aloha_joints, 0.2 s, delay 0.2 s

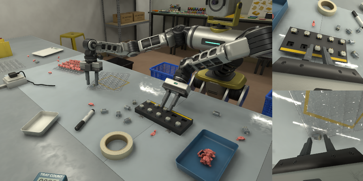R joints 60 50 -32 61 -119 100 147, 539 -462 31, 15 9 -99, -50 86 0, 39. L joints 108 6 -120 110 51 -74 -62, 479 -9 40, 73 1 -68, 0 -100 0, 29. Torso joints 242. Base. Camera 1046 352 486, -64 -60 -48, -68 73 -2
[1.893, 0.112, -2.088, 1.928, 0.883, -1.286, -1.086, 0.26, 1.050, 0.867, -0.565, 1.059, -2.076, 1.739, 2.564, 0.36, 0.242, 0.000, 0.000, 0.000]

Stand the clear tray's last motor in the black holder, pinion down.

[1.930, 0.143, -2.033, 1.934, 0.938, -1.292, -1.090, 0.31, 1.029, 0.866, -0.565, 1.055, -2.075, 1.714, 2.560, 0.00, 0.242, 0.000, 0.000, 0.000]
